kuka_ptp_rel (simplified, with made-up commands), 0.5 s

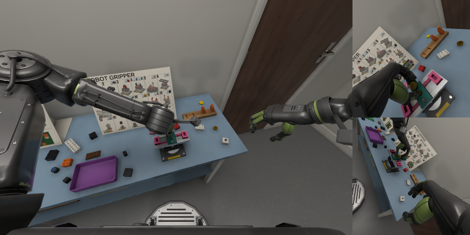R joints 88 95 -78 129 106 -61 -18, 343 -303 1042, 1 0 -100, 64 77 0, 48, tips 15 16 124, 24 78 125, 7 78 126, -10 40 66, -21 39 59. L joints 104 21 -114 123 53 -77 110, 420 28 951, 0 1 -100, -100 1 0, 28, tips 16 -25 124, 24 -69 126, 6 -68 125, -10 -41 65, -21 -39 59. Torso joints 437. Base. Head 0 49. Camera 100 -2 1403, 66 0 -75, 0 -100 0

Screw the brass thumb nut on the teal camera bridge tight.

R: PTP_REL {A1 0.13, A2 -0.08, A3 0.15, A4 0.19, A5 -0.08, A6 -0.16, A7 0.36}
L: PTP_REL {A1 -3.48, A2 -12.93, A3 4.33, A4 -15.83, A5 19.99, A6 -22.10, A7 34.30}
L: GRIP(27.9)
